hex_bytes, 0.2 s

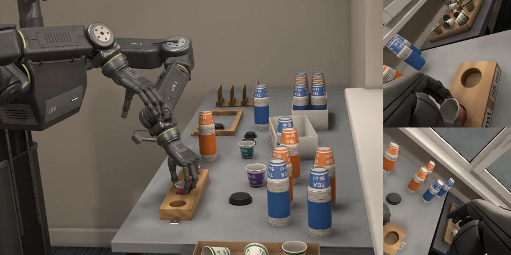R -139 379 1433, 0 100 0, 93 0 -36, 81, tips 13 -10 103, 18 89 104, 3 90 105, -11 90 102, -24 88 86. L -66 604 1542, 0 100 0, -70 0 71, 29, tips 12 -18 105, 20 -59 106, 5 -59 105, -8 -34 54, -18 -33 49. Base. Camera 653, -2 28 96, 100 7 0

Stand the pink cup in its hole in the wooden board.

800800800800800800000800800800800800800800800800800800800800800800808803831800800800ABB8008008007F67EF806800800800800800800800800800800800800
